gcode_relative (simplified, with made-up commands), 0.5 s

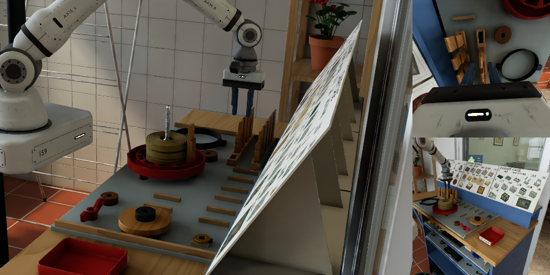R 572 338 154, 1 0 -100, -99 -15 -1, 30. Base. Camera 1111 -1098 604, -39 86 -33, 90 43 6

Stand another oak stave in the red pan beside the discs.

G91 G1 X1.8 Y0.2 Z-40.0
